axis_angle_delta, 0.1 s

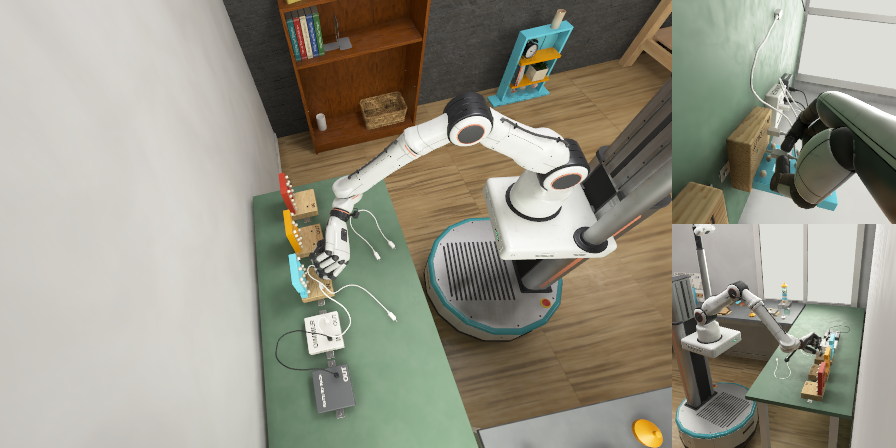R 799 226 857, 75 43 -50, -46 89 8, 0, tips 25 51 154, 26 79 156, 9 64 89, -14 61 79, -31 59 72. Base. Camera 600 609 1818, 12 -50 -86, -99 -2 -12

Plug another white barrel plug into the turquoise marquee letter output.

position: 0.1 0.0 -0.5; rotation: 0.49 -0.87 0.00 4.6; thumb: 0.1 1.0 -0.4; index: 0.2 -1.1 -0.6; middle: 0.0 0.0 0.0; ring: 0.0 0.0 -0.1; little: 0.1 0.0 0.0
base: 0.0 0.0 0.0
